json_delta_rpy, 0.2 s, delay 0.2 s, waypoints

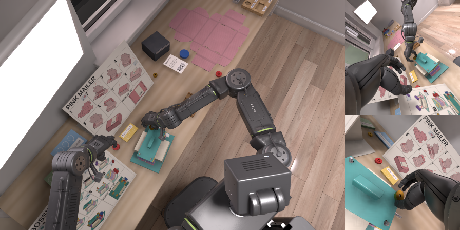R 507 -2 115, -1 0 -100, 89 45 0, 31, tips 9 15 104, 20 58 105, 4 59 106, -8 34 52, -18 34 47. L 462 207 324, 0 0 -100, -35 94 1, 40, tips 12 -13 104, 20 -66 105, 6 -66 105, -8 -34 55, -18 -33 50. Base. Camera 164 183 1178, 28 -26 -92, -64 -76 2

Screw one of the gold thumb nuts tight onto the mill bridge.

{"right": {"position": {"x": 3.1, "y": 12.3, "z": -0.2}, "rotation": {"roll": -0.3, "pitch": 0.3, "yaw": -0.3}, "grip": 0.36, "thumb": {"thumb_x": 4.7, "thumb_y": 1.9, "thumb_z": 0.5}, "index": {"index_x": -0.1, "index_y": -0.6, "index_z": 0.0}, "middle": {"middle_x": 0.0, "middle_y": -1.1, "middle_z": 0.0}, "ring": {"ring_x": -0.1, "ring_y": 0.4, "ring_z": -0.3}, "little": {"little_x": -0.2, "little_y": 0.0, "little_z": -0.3}}, "left": {"position": {"x": 0.3, "y": 1.0, "z": -0.4}, "rotation": {"roll": -0.1, "pitch": 0.1, "yaw": -0.6}, "grip": 0.49, "thumb": {"thumb_x": 0.5, "thumb_y": 0.7, "thumb_z": 0.0}, "index": {"index_x": 0.0, "index_y": -0.1, "index_z": 0.0}, "middle": {"middle_x": 0.0, "middle_y": -0.2, "middle_z": 0.0}, "ring": {"ring_x": -0.1, "ring_y": -0.1, "ring_z": -0.2}, "little": {"little_x": 0.2, "little_y": 0.0, "little_z": 0.1}}, "base": {"forward": 0.2, "left": -0.1, "turn_left": 0.0}}
